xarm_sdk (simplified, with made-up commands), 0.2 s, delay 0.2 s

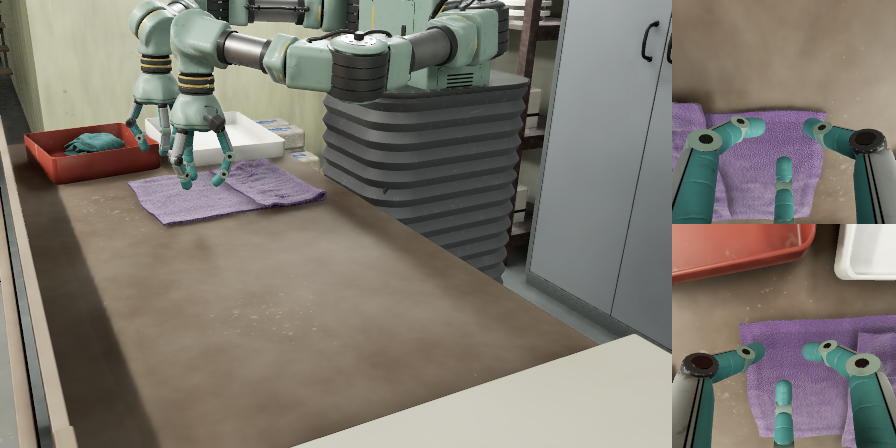R 586 -117 83, 3 0 -100, -85 52 -3, 43, tips 0 -30 147, 26 15 147, -26 15 146. L 583 125 83, 4 1 -100, 85 53 3, 45, tips 0 30 147, 26 -15 147, -26 -15 146. Base. Camera 920 1204 440, -46 -81 -37, -87 49 2
right.set_servo_cartesian([586.3, -117.2, 82.9, -178.2, 0.9, -121.7])
right.set_gripper_position(260)
right.move_thumb(0.0, -29.9, 146.7)
right.move_index(25.9, 14.8, 146.7)
right.move_middle(-25.5, 14.6, 146.3)
left.set_servo_cartesian([583.4, 125.1, 83.3, 178.1, 0.8, 122.2])
left.set_gripper_position(267)
left.move_thumb(0.0, 30.5, 147.1)
left.move_index(26.3, -14.7, 146.9)
left.move_middle(-26.2, -15.1, 146.5)
base.move(0.0, 0.0, 0.0)

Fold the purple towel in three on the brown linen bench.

right.set_servo_cartesian([615.9, -117.0, 84.9, -179.8, 0.0, -133.9])
right.set_gripper_position(263)
right.move_thumb(0.0, -30.0, 146.7)
right.move_index(26.2, 14.9, 146.8)
right.move_middle(-25.9, 14.7, 146.4)
left.set_servo_cartesian([615.8, 126.4, 85.0, 179.8, -0.2, 134.2])
left.move_thumb(0.0, 30.6, 147.1)
left.move_index(26.2, -15.2, 147.0)
left.move_middle(-26.3, -15.4, 146.6)
base.move(0.0, 0.1, 0.0)
